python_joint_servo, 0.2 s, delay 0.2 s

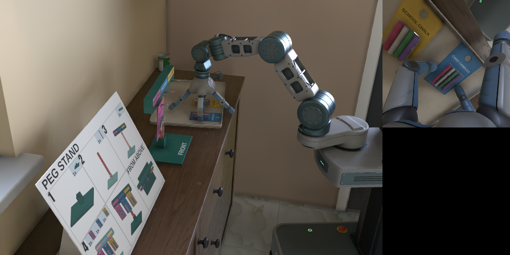R joints -20 51 33 78 0 69 -112, 604 -180 22, 0 0 -100, 17 99 0, 66, tips 0 -42 158, 124 0 138, 0 43 157, -124 0 138. Torso joints 494. Base. Camera 753 1567 931, -5 -87 -49, -100 5 2
arm.servo_j([-0.341, 0.887, 0.584, 1.354, 0.002, 1.209, -1.952])
arm.gripper.move(0.066)
arm.move_thumb(0.000, -0.042, 0.158)
arm.move_index(0.124, 0.000, 0.138)
arm.move_middle(0.000, 0.043, 0.157)
arm.move_ring(-0.124, 0.000, 0.138)
torso.move(0.494)
base.move(0.000, 0.000, 0.000)

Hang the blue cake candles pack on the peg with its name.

arm.servo_j([-0.341, 0.887, 0.585, 1.353, 0.000, 1.209, -1.951])
arm.gripper.move(0.049)
arm.move_thumb(0.000, -0.032, 0.158)
arm.move_middle(0.000, 0.034, 0.157)
